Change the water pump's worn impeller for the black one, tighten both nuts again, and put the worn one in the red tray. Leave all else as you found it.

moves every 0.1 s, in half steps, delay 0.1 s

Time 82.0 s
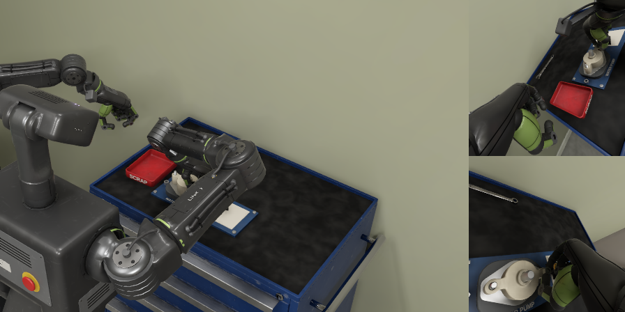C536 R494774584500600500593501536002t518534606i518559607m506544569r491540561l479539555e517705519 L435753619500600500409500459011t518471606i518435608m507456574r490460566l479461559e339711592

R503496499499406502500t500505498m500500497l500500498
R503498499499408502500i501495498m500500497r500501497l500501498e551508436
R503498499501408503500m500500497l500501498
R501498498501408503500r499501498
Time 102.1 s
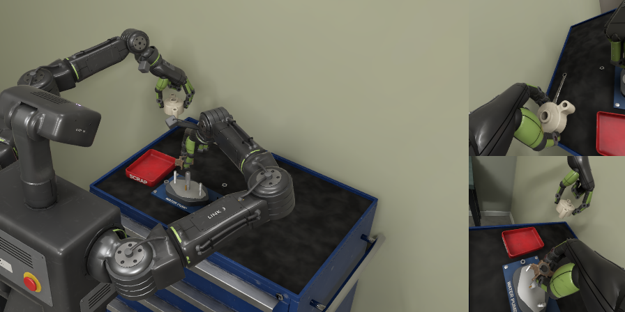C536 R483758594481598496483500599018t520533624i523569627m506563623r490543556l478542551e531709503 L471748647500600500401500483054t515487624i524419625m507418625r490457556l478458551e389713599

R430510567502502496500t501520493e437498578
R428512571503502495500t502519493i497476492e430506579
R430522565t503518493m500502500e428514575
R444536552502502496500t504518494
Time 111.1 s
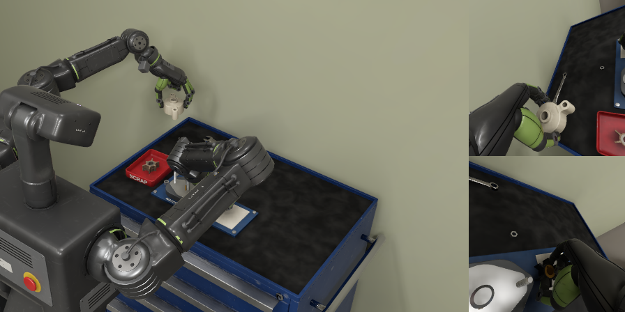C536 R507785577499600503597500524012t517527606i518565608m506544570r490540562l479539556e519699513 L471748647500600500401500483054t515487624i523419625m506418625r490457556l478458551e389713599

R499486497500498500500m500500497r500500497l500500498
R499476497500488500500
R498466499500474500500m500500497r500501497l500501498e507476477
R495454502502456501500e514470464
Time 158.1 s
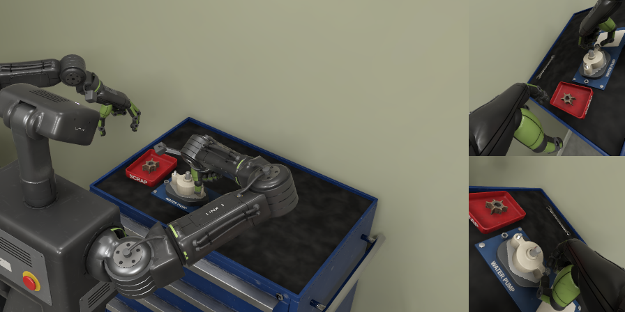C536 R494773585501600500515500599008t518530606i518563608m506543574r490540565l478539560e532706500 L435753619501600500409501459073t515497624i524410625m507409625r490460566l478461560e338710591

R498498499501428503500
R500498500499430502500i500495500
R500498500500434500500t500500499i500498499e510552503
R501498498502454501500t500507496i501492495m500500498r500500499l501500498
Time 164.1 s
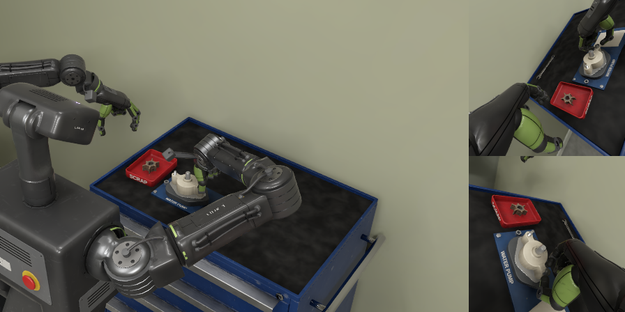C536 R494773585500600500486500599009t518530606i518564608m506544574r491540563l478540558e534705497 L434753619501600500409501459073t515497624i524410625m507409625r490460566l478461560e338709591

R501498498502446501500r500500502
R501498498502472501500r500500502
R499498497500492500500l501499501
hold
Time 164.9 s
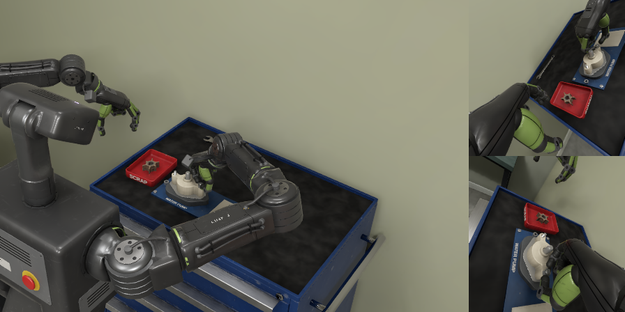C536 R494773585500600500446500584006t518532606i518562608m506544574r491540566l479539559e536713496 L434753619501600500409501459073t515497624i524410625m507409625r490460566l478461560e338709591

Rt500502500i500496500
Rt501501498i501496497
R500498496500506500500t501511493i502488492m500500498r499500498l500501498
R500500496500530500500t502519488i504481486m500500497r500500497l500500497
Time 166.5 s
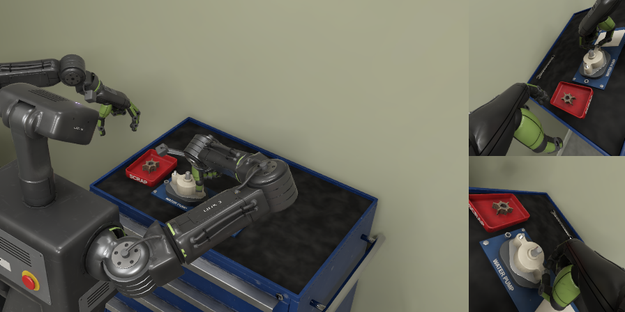C536 R494773585501600500518500598002t518534606i521558608m506544563r490541557l479541552e532702499 L434753619501600500409501459073t515497624i524410625m507409625r490460566l478461560e338709591

R500498496500562500500t500509495i497490494r500502499l500501499e471486539
R500498496500564500500i497491494
R503498495500564500500t502509495i502489494
R500498496501562498500t503511494i503489493e464494544
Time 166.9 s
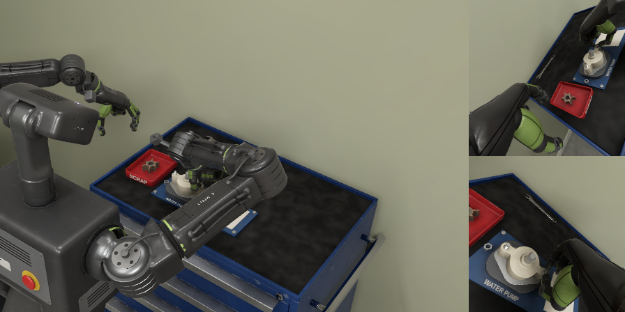C536 R494773585500600500559500581002t516534606i518558608m506545563r490543556l478542551e527700506 L434753619501600500409501459073t515497624i524410625m507409625r490460566l478461560e338709591

R500498496501540498500i502489493
R499498497500516500500
hold
hold
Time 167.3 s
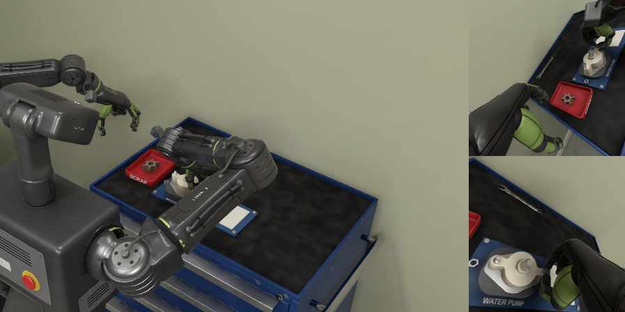C536 R495773584501600500577500564002t516534607i518558608m506545563r490543556l478542551e522699512 L435753619501600500409501459073t515497624i524410625m507409625r490460566l478461560e338709591

R499498497502530501500
R499498497502560501500e461500541
R498498499501568498500
R497498501501570498500t504513493i502489494
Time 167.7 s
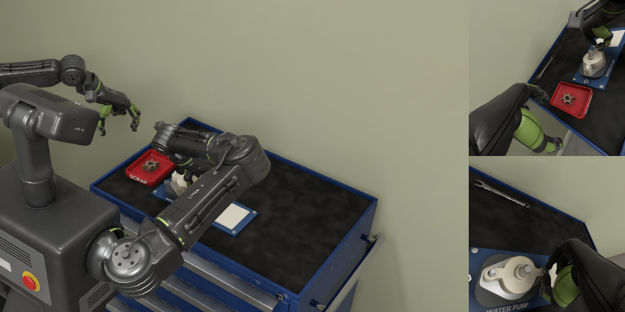C536 R494773584500600500592500540002t516534607i518557607m506545563r490543556l478542551e518699516 L435753619501600500409501459073t515497624i524410625m507409625r490460566l478461560e338709591

R499498502500572500500
R499498502500566500500
R500498500500542500500t506512493i502490494
hold
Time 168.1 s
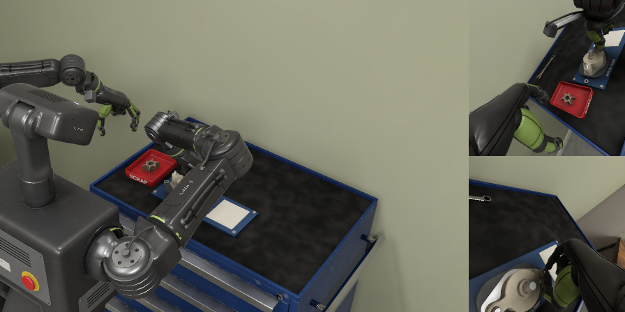C536 R494773584500600500600500492002t514534606i518557608m506545563r490543556l478542551e509703524 L434753619501600500409501459073t515497624i524410625m507409625r490460566l478461560e338709591

Rt507511494
Ri502491495
hold
Lt500501500i499498500m499506499
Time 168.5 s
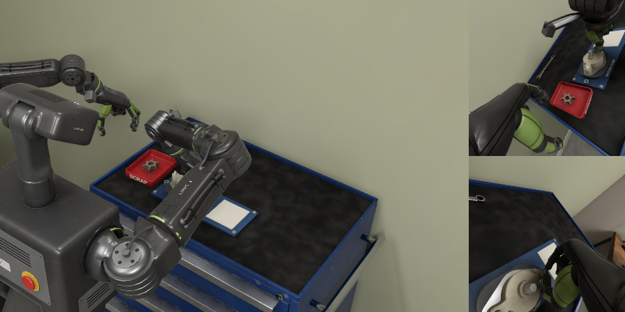C536 R494773584500600500599500489002t515534607i519557608m506545563r490543556l478542551e508703525 L434753619501600500409501459073t515497624i524410625m507409625r490460566l478461560e338709591

Lt500506500i496492500m498525491
Lt500511500i493488499m498540473
Lt500513499i493488498m500538457
Li495492498m501523464
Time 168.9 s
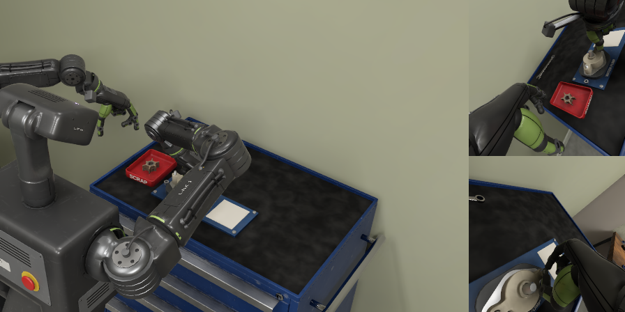C536 R494773584500600500599500489002t516534607i519557608m506545563r490543556l478542551e508703525 L434753619501600500409501459069t515505624i519400625m505442608r490460566l478461560e338709591

Lt500505499
Lm501502493
Lm500501494
Rt505510495i501492496 Lt500496501i500505501m500500495
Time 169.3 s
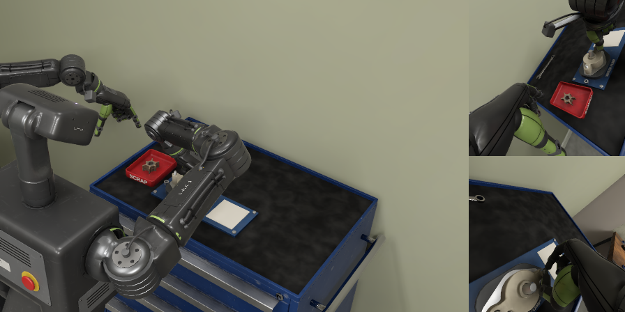C536 R494773584500600500599500489002t516534607i519557608m506545563r490543556l478542551e508703525 L434753619501600500409501459072t515513623i515394623m506456579r490460566l478461560e338709591

R501500503500492500500t502505498i500496498 Lt500486502i500518499
R501500503500482500500t500499500i500501500 Li500517498
R502496501502484501500t500497500i500503500e504488493 Lt500488500i500515491
R503492499t500494502i500505500 Lt500494500i501513484
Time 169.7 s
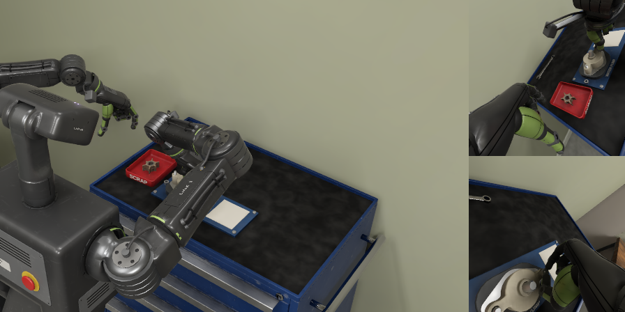C536 R494773584501600500600499497003t516534606i518558608m506545563r490543556l478542551e509703524 L435753619501600500409501459052t515501625i515412623m506457574r490460566l478461560e338709591

R503480495500496500500t500494501i499506500m500499504r500499502l500499501 Li501511486
R505466491500492500500t501498500m500498507r500498506l501498505 Lt500500497i501510492
R516454481500480500500m500498508r500498504l500498504 L509500491502496501500t501495493i501510498
R531450471500464500500m500500506r500497505l501499506 L521506486502492501500t501489485i501511500
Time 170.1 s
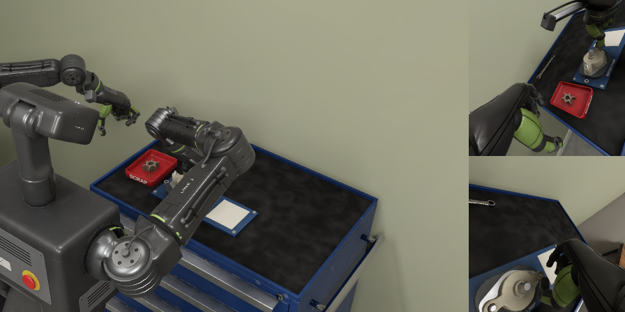C536 R495768584501600500600499503010t517528607i518564608m506543568r490541559l478540553e510699522 L435753619501600500409501458040t515496624i516426608m506457574r490460566l478461560e338709591

R546458458499444502500m500501505r500498504l500499504 L543516473500482500500t501489484i501505500
R558468449499430502500l501500504e581480391 L567526462499470502500t500490488i500504500
R564474441499422502500r500500502e582494371 L586536454499462502500t500491494
R565476439499418502500r500500502e578512358 L596542448500456500500t501490498
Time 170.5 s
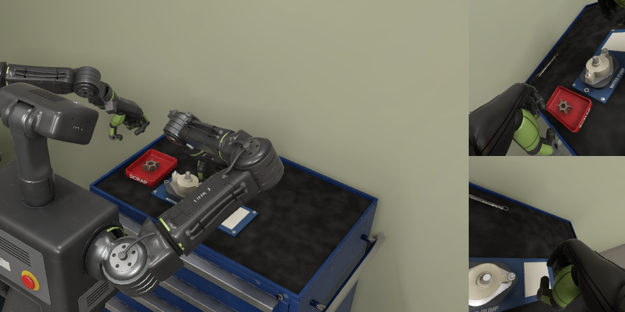C536 R506760575500600500589500546010t517529607i518564608m506544574r490539564l479539558e524693504 L446758613500600500417500444022t516483608i517434608m506457574r490460566l478461560e347707594

R564478441499416502500r500501501l500500501e569532353 L594548449501456498500t500496499
R563478443499418502500r500501501e550540359 L582548454501460498500t500498499i501505498m500500498r500500499l501500499
R557480446499422502500r500501501e533544375 L559552468500470500500t500498500i500501500m500499500r500500501l501500500
R553480449499426502500e520544396 L538554479500480500500t501497500i500499500m500500501r500500501
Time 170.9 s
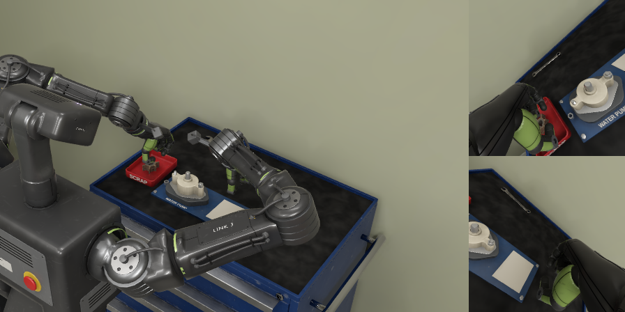C536 R520755562500600500545500589010t517529607i518564608m506544574r490540565l479539560e539699473 L466769603500600500438500422014t516476606i518437607m506457573r490460566l479461559e373704599

R543480459500440500500 L517544489501488498500t501496501m500500501r500500501
R530484473503456499500 L502532496t500498499i500502499r500500499
R514492485501474498500 L496518500t500495498i501507497m500500497r500500497l500500498
R504496493 L496506500t500499500i500500501m500499500r500500499l499500500
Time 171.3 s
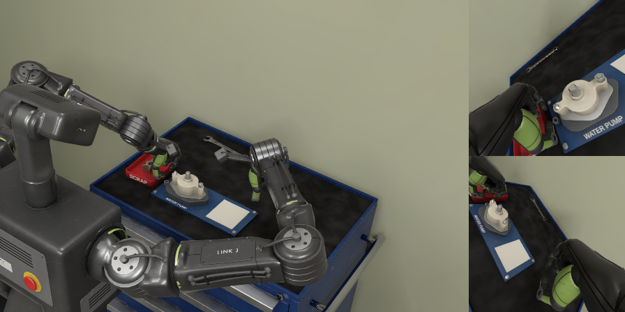C536 R530752555500600501507499600010t517529607i518564608m506544574r490540566l479539560e542707456 L470778601500600500444500417011t517472606i518436607m506457574r490460566l479461559e383708599

Li499498501m500500501r500500501l500500501
Ll500500501
R498498499500500500500 Li500498500
hold
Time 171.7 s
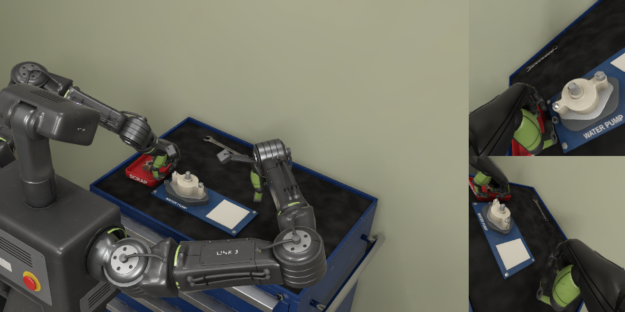C536 R530752554500600500505500600010t517529607i518564608m506544574r490540566l479539560e542707455 L470778601500600500444500417010t517471606i518436608m506457574r490460566l479461560e383708599

L497498501
R496498500 L495498502
L495498502
hold
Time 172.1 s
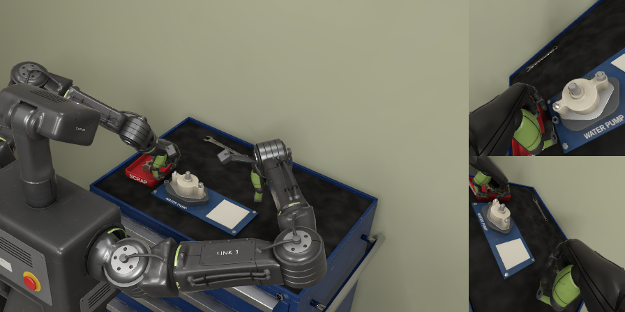C536 R530752554500600501505499600010t517529607i518564608m506544574r490540566l479539560e542707455 L469778602500600500444500417011t517471606i518435608m506457574r490460566l479461560e383708599

hold
L496502500
L496508500
L496516500
L496520500
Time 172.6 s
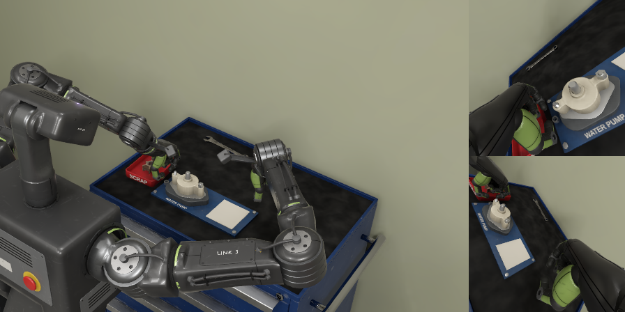C536 R530752554500600501505499600010t517529607i518564608m506544574r490540566l479539560e542707455 L469779602500600500444500417011t517471606i518435608m506457574r490460566l479461560e383709600

L496524500
L496526498t500499500i500501500
L496522498
L498516499
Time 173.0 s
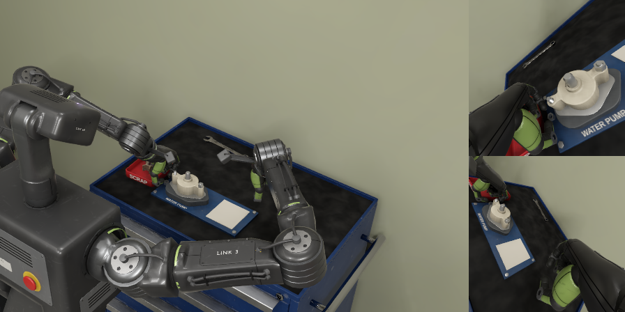C536 R530752554500600500505499600010t517529607i518564608m506544574r490540566l479539560e542707455 L469785602500600500444500417010t517471606i518435608m506457574r490460566l479461560e383712600

L498510499
L497504501t500496500i500505500
hold
L496500498t500496500i500505500
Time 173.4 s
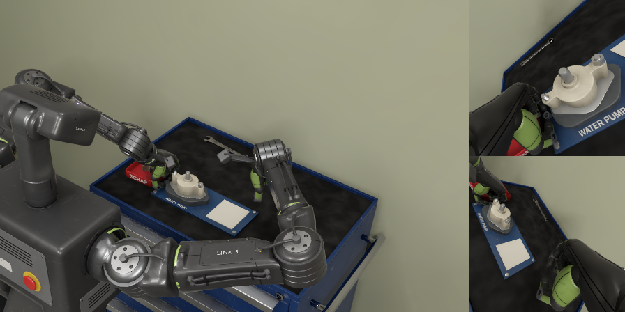C536 R530752554500600500505499600010t517529607i518564608m506544574r490540566l479539560e542707455 L469788602500600500444500417008t517470607i518436608m506457574r490460566l479461560e384714601

Li500505500
Lt500498500i500505500
Lt500502499i500501499
Lt501499498i501502498m500500498r500500498l500500499
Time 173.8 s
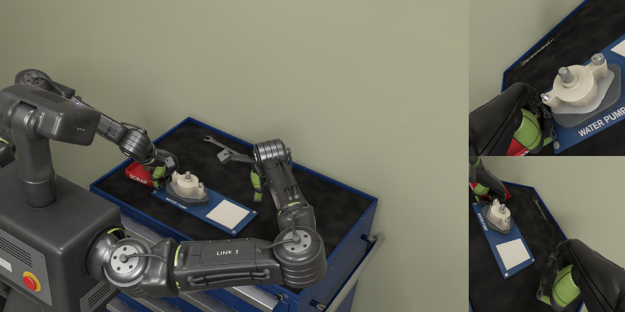C536 R530752554500600501505499600010t517529607i518564608m506544574r490540566l479539560e542707455 L469788602500600500444501417003t517467607i518442608m506457574r490460566l479461560e384714601

Lt501497497i501503497m500500497r500500497l501500497
Lm500500497
Lt500496499i500504499m500500497r500500497
Lm500500497r500500497l501500498
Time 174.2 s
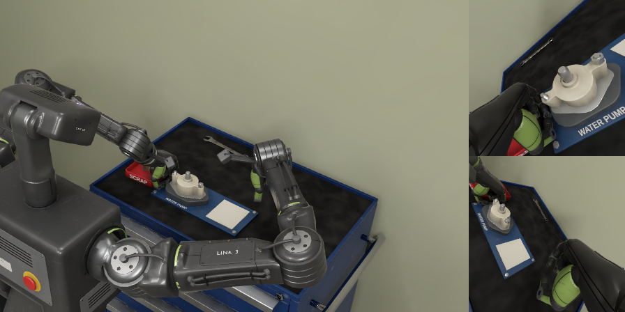C536 R530752554500600500505499600010t517529607i518564608m506544574r490540566l479539560e542707455 L469788602500600500444500417002t518466605i519442607m506457572r490460564l479461557e384714601

Lm500500497l501500498
L497496501m500500497r500500497l500500498e501490498
L497492501t500496498i501505498m500500497r500500497l500500498e501490498
L498480499
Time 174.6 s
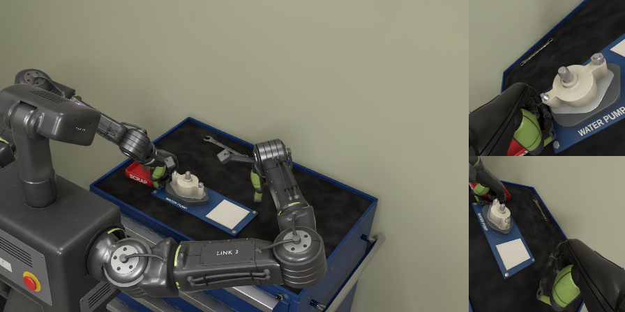C536 R530752554500600500505500600010t517529607i518564608m506544574r490540566l479539560e542708455 L469788602500600500444500417002t518466606i518442608m506457568r490460561l479461555e384713600

L496470498m500500497r500499497l500499498
L496458498
L496448498
L498444499500494500500m500499498r499499499l500499499
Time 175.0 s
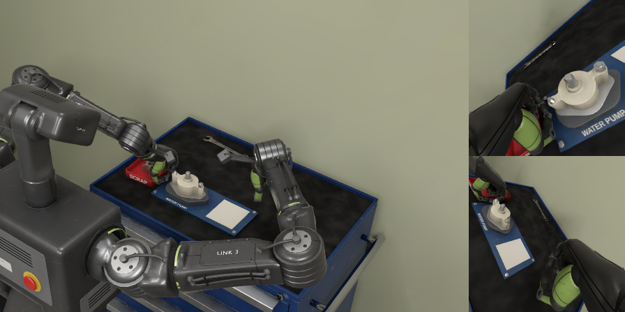C536 R530752554500600501505499600010t517529607i518564608m506544574r490540566l479539560e542708455 L469782602500600500444500417002t517466606i519442608m506456565r490460558l479460553e383710600

L499446497500486500500e507464490
L504458493500470500500
L508472493500454500500t501496499m500499499r500498499l500499499
L512486490500438500500
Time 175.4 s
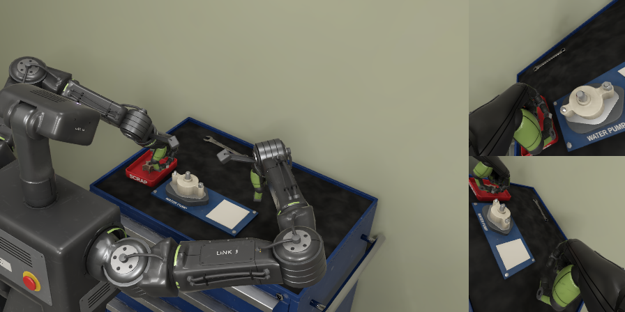C536 R530752554500600501505499600010t517529607i518564608m506544574r490540566l479539560e542707455 L469771601500600500454500411002t517466606i519442608m506456563r490459557l478459552e385704598

L511496488500428500500
L512500486500424500500e586502472
L511502488500424500500e582504468
L510502489500430500500
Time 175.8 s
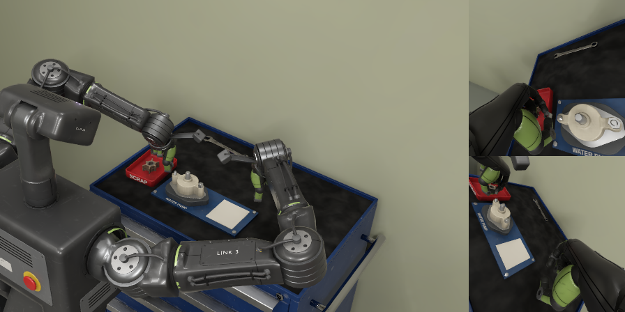C536 R530752554500600500505500600010t517529607i518564608m506544574r490540566l479539560e542707455 L472770599501600500504500400003t518466606i519442608m506455562r490457556l478458551e401703594

L507500490500444500500
L504498493500460500500
L500500496500476500500
L498500499500490500500
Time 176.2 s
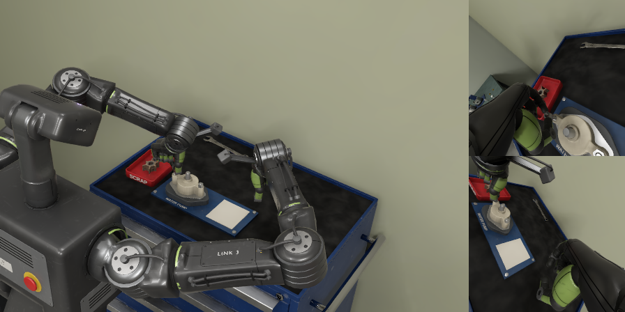C536 R530752554500600501505499600010t517529607i518564608m506544574r490540566l479539560e542708455 L475771597500600500546500411003t518466606i519442608m506455562r490457556l478458551e413705589

L498498499
L498498499500500500500
hold
hold
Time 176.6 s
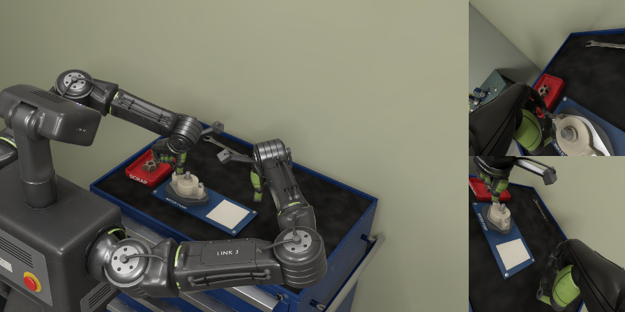C536 R530752554500600501504499600010t517529607i518564608m506544574r490540566l479539560e542707455 L475771597500600500551500414003t518466606i519442608m506455562r490457556l478458551e414706588

hold
L496500498
L496504498
L496508498
L498508499
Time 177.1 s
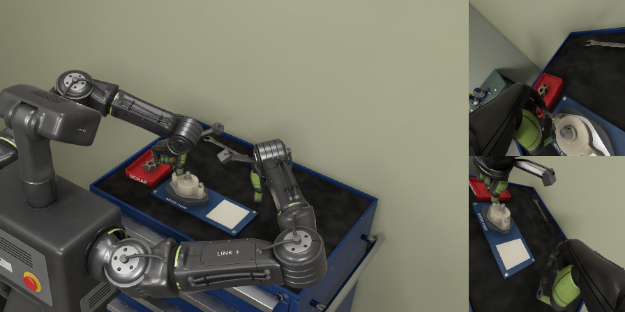C536 R530752554500600501505499600010t517529607i518564608m506544574r490540566l479539560e542708455 L475772597500600500550500414003t518466606i519442608m506455562r490457556l478458551e414706588

L497508501
L497508501
L496508500
L496504498
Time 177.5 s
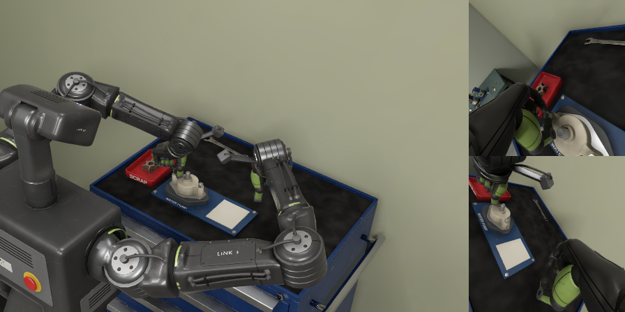C536 R530752554500600501505499600010t517529607i518564608m506544574r490540566l479539560e542708455 L475774597500600500550500414003t518466606i519442608m506455562r490457556l478458551e415708588

hold
hold
L497500501500550500500t500495498i501506497e470486514
L498500504500598500500t500493497i501508496
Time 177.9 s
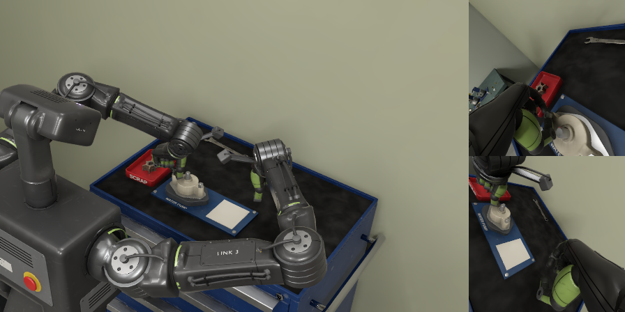C536 R530752554500600500505500600010t517529607i518564608m506544574r490540566l479539560e542708455 L475775597500600500546500411003t518466606i518442608m506455562r490457556l478458551e415708588

L496498503500616500500e414482537
L496498503498614499500t501492496i502509495
L499500502498616499500e402504533
L500500500500614500500
